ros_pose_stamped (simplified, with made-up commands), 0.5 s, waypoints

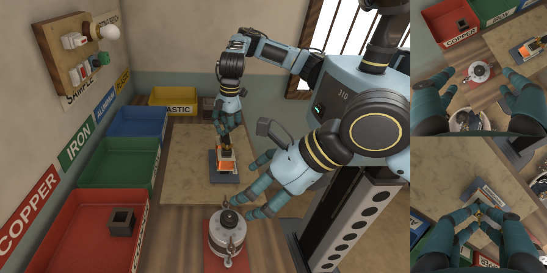R 418 -58 150, 0 0 -100, -67 75 0, 0, tips 19 -7 131, 19 8 131, -19 9 131, -19 -6 131. L 419 290 250, 45 -29 -85, -53 -85 1, 80, tips 19 48 131, 19 -48 131, -19 -48 131, -19 48 131. Base. Camera 535 562 564, -7 -81 -58, -100 5 4
right_pose: {position: {x: 0.4183, y: -0.0578, z: 0.1499}, orientation: {x: -0.356, y: 0.935, z: 0.001, w: 0.001}}
right_gripper: {position: 0.0000}
right_thumb: {thumb_x: 0.0187, thumb_y: -0.0069, thumb_z: 0.1308}
right_index: {index_x: 0.0186, index_y: 0.0076, index_z: 0.1310}
right_middle: {middle_x: -0.0186, middle_y: 0.0086, middle_z: 0.1306}
right_ring: {ring_x: -0.0186, ring_y: -0.0061, ring_z: 0.1313}
left_pose: {position: {x: 0.4185, y: 0.2899, z: 0.2498}, orientation: {x: 0.925, y: -0.262, z: 0.264, w: 0.080}}
left_gripper: {position: 0.0799}
left_thumb: {thumb_x: 0.0186, thumb_y: 0.0481, thumb_z: 0.1309}
left_index: {index_x: 0.0186, index_y: -0.0480, index_z: 0.1313}
left_middle: {middle_x: -0.0186, middle_y: -0.0480, middle_z: 0.1312}
left_ring: {ring_x: -0.0186, ring_y: 0.0480, ring_z: 0.1313}
base: {forward: 0.0000, left: 0.0000, turn_left: 0.000}

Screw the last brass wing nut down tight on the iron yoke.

right_pose: {position: {x: 0.4157, y: -0.0605, z: 0.1515}, orientation: {x: -0.352, y: 0.931, z: 0.034, w: 0.090}}
right_thumb: {thumb_x: 0.0188, thumb_y: -0.0082, thumb_z: 0.1314}
right_index: {index_x: 0.0186, index_y: 0.0085, index_z: 0.1309}
right_middle: {middle_x: -0.0186, middle_y: 0.0096, middle_z: 0.1306}
right_ring: {ring_x: -0.0186, ring_y: -0.0072, ring_z: 0.1313}
left_pose: {position: {x: 0.4184, y: 0.2896, z: 0.2500}, orientation: {x: 0.925, y: -0.262, z: 0.265, w: 0.080}}
left_gripper: {position: 0.0797}
left_thumb: {thumb_x: 0.0186, thumb_y: 0.0487, thumb_z: 0.1308}
left_index: {index_x: 0.0186, index_y: -0.0478, index_z: 0.1314}
left_middle: {middle_x: -0.0186, middle_y: -0.0488, middle_z: 0.1310}
left_ring: {ring_x: -0.0186, ring_y: 0.0483, ring_z: 0.1313}
base: {forward: 0.0000, left: -0.0002, turn_left: 0.000}
